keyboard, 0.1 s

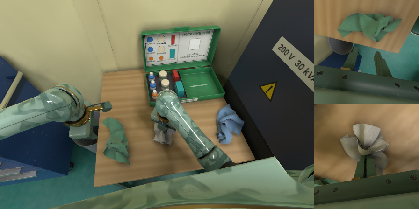R 33 604 273, -1 100 1, 91 1 -42, 3. L -229 487 211, -1 100 9, 14 9 -99, 40. Base. Head -11 56. Camera 660, 0 83 56, 100 0 0

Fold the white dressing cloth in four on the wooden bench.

R> f2 z15
